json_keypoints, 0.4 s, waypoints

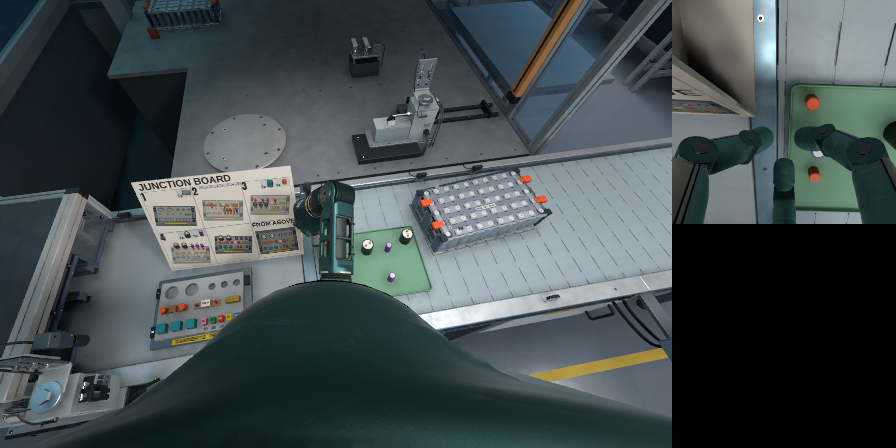R 492 30 104, 0 1 -100, -40 -91 -1, 22, tips 0 -19 153, 16 10 152, -16 9 152. Base. Camera 96 -5 855, 50 -4 -87, -8 -100 0
{"arm": {"points": [492.0, 29.2, 223.9, 500.2, 49.2, 104.1, 483.3, 11.1, 103.8], "thumb": [0.0, -19.4, 152.6], "index": [16.5, 9.5, 152.4], "middle": [-16.4, 9.5, 152.0]}, "base": [0.0, 0.0, 0.000]}

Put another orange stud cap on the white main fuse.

{"arm": {"points": [507.0, -2.5, 205.0, 518.2, 14.8, 85.0, 496.4, -20.5, 85.0], "thumb": [0.0, -20.2, 152.2], "index": [16.9, 9.4, 152.6], "middle": [-16.9, 10.2, 152.0]}}
